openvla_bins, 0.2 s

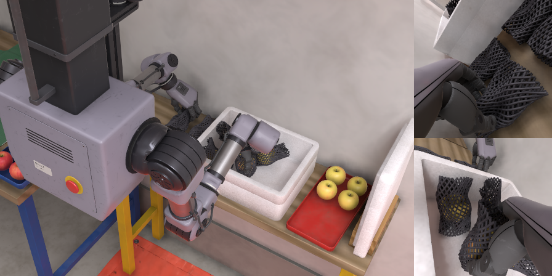R 113 73 1813, -3 73 69, -24 -67 70, 55, tips 15 10 124, 23 79 125, 5 82 126, -12 43 56, -28 40 51. L -72 -83 2049, 9 55 83, -88 -35 32, 35, tips 15 -21 124, 23 -71 125, 5 -71 125, -11 -40 66, -27 -37 60. Base. Camera 1376, 3 -73 -69

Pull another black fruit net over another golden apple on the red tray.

127 136 135 128 128 128 107 128 128 128 128 128 128 128 128 128 128 128 128 128 128 128 128 128 128 128 128 128 42 128 123 128 127 134 128 128 134 128 128 128 128 128 128 128 128 128 128
